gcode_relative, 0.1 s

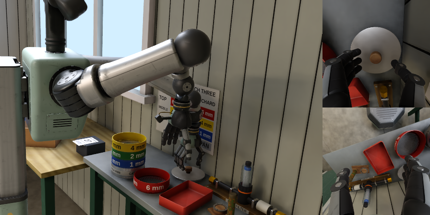R 457 -165 240, 0 0 -100, 0 100 0, 126, tips 0 -75 145, 23 74 147, 0 74 147, -23 74 147. L 644 55 59, 0 1 -100, 100 0 0, 71, tips 0 46 145, 23 -44 147, 0 -43 147, -23 -43 146. Base. Camera -155 -1244 720, 43 87 -26, 90 -43 6

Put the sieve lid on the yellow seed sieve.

T2 G91 G1 X0.4 Y0.0 Z-2.6 A0.0 B0.0 C0.0 S55.2
T2 M100 (thumb) 0.0 -1.7 0.0
T2 M100 (index) 0.0 3.3 0.0
T2 M100 (middle) 0.0 3.3 0.0
T2 M100 (ring) 0.0 3.4 0.0
